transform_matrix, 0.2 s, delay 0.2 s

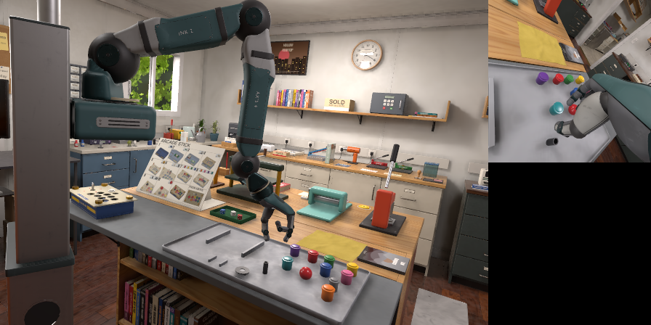R 465 -195 101, -1 1 -100, 88 -47 -1, 24, tips 15 20 124, 15 74 125, 7 43 74. Base. Camera -138 -836 452, 58 80 -16, 82 -57 9
matrix: 0.468 0.883 -0.007 0.465 0.884 -0.468 0.007 -0.195 0.003 -0.009 -1.000 0.101; gripper: 0.024; thumb: 0.015 0.020 0.124; index: 0.015 0.074 0.125; middle: 0.007 0.043 0.074
base: 0.000 0.000 0.000

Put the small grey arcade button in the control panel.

matrix: 0.580 0.815 -0.003 0.496 0.815 -0.580 0.003 -0.296 0.001 -0.004 -1.000 0.097; gripper: 0.023; thumb: 0.015 0.021 0.124; middle: 0.007 0.044 0.074
